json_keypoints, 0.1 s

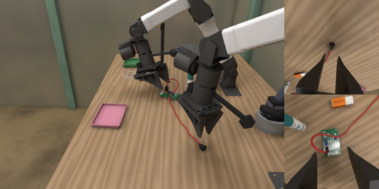R 350 -205 55, -32 21 -92, 40 91 7, 75. L 246 123 63, 9 -16 -98, 86 52 0, 30. Camera 379 618 455, 7 -87 -48, -100 -7 -2
{"right": {"points": [388.5, -230.6, 165.5, 331.4, -248.8, 51.2, 369.2, -162.0, 57.9]}, "left": {"points": [235.1, 142.0, 180.7, 267.7, 136.2, 62.6, 224.7, 110.1, 62.8]}}

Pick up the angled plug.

{"right": {"points": [388.5, -230.6, 165.5, 331.3, -248.9, 51.3, 369.1, -162.0, 57.9]}, "left": {"points": [235.3, 137.3, 173.4, 268.0, 131.7, 55.3, 222.8, 109.2, 54.7]}}
